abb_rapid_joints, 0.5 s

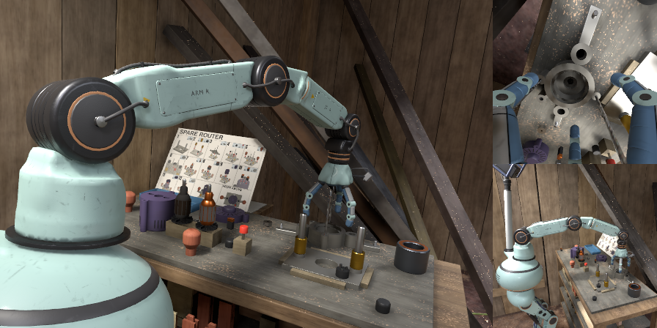R joints 37 65 40 5 69 161, 534 -426 105, 0 0 -100, -94 35 0, 122, tips 0 -69 147, 59 34 147, -60 34 146. Torso joints 277. Base. Camera -543 -317 422, 97 13 -18, 15 -98 9
MoveAbsJ [37.4,65.1,40.1,4.9,68.6,161.3], vmax, fine, tool0;
g_MoveTo 121.6;
Set_thumb [0.0,-69.3,147.1];
Set_index [59.1,34.0,147.1];
Set_middle [-59.8,34.3,146.5];
Set_torso [277.4];
Set_base [0.0,0.0,0.0];

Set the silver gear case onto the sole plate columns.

MoveAbsJ [37.1,69.5,36.4,4.9,67.9,162.1], vmax, fine, tool0;
g_MoveTo 121.7;
Set_thumb [0.0,-69.4,147.1];
Set_index [59.4,34.3,147.0];
Set_middle [-59.3,34.4,147.0];
